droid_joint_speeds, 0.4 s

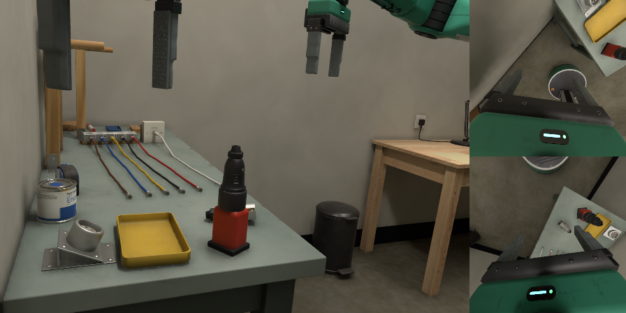R joints 102 34 -86 102 -76 97 -109, 554 -114 330, -2 2 -100, 3 100 2, 109. L joints 106 63 -95 100 99 -98 36, 567 395 305, 0 0 -100, -2 -100 0, 105. Torso joints 648. Camera 292 642 320, 50 -84 -22, -85 -52 7

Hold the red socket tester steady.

[-0.34, 0.08, 0.11, -0.16, 0.28, -0.39, 0.41, 0.04, -0.10, -0.25, 0.06, 0.06, -0.01, 0.09, -0.05, 0.13, 0.000]
